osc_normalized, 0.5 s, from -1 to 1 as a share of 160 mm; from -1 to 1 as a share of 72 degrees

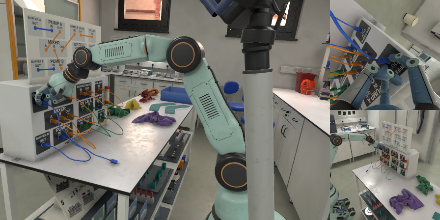R 678 14 237, 71 8 -70, 70 8 71, 29, tips 0 28 104, 17 10 147, -17 9 147. Base. Camera 25 657 455, 26 -93 -25, -95 -29 8

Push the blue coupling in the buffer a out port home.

[-0.078, 0.008, 0.234, 0.042, -0.048, -0.040, 0.55, 0.000, -0.287, 0.207, 0.022, 0.017, 0.003, -0.024, 0.020, 0.001, 0.000, 0.000, 0.000]
